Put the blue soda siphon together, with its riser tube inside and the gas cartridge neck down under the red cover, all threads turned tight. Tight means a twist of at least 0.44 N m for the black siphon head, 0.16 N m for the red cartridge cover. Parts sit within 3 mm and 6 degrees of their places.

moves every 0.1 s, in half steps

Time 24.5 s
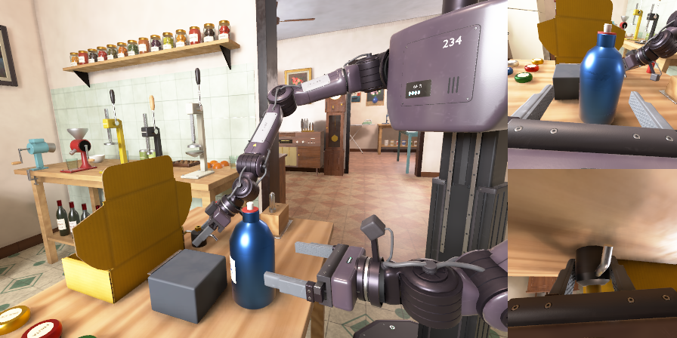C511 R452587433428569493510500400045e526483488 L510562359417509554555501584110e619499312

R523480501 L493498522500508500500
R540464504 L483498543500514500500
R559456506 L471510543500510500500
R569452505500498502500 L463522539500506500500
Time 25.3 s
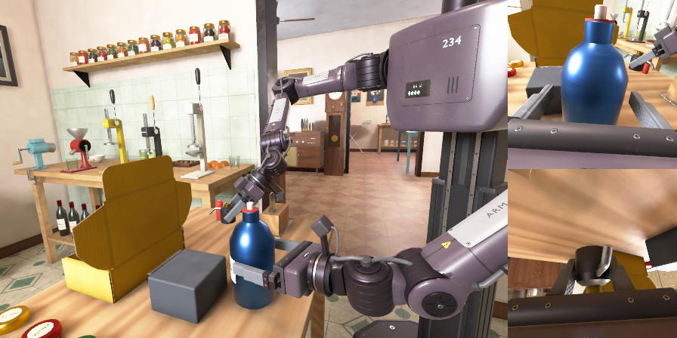C511 R475569433430569481526500404044e534472512 L497566373422509561562500579110e607506326

R571422462498446500500 L483500516
R557426441498446500500
R541434417500448500500
R527440400500448502500
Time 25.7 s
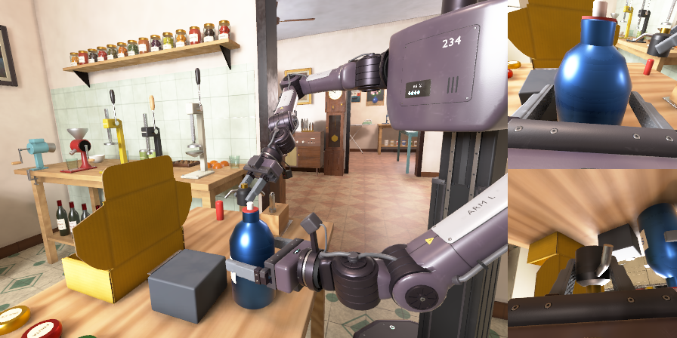C511 R490551420445569452566500425044e541467521 L493566376421509561561500579110e605507329

R517444392500450500500
R513446393500452500500e458472440
R513446393500450500500e456472432
R513446393500450500500e459476425
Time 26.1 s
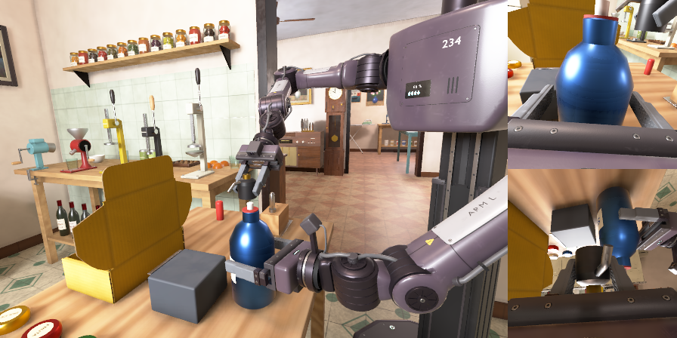C511 R493539396467569435589500455044e532462509 L493566375421509561561500579110e605507328

R515446392500454500500
R515448399500456500500
R513460419500464500500
R508470445498474500500 L504496499500500500460
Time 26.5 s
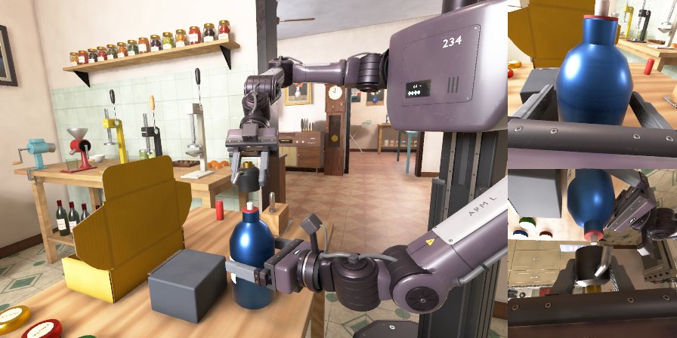C511 R495529374491569429599500487044e526457493 L493566375421509561561500579110e605507328

R507482474498486500500 L504496501500500500460
R503492493 L502496502500500500460
L502498502
R502498502 L502498502500500500460
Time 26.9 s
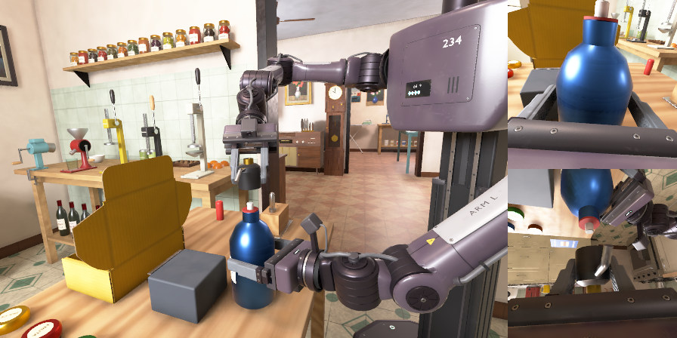C511 R496527371495569427600500493044e525457489 L493566375421509561561500579093e605507328

L502498500500500500460
L502498500500500500490
L502498500500500500490
L502498500500500500490
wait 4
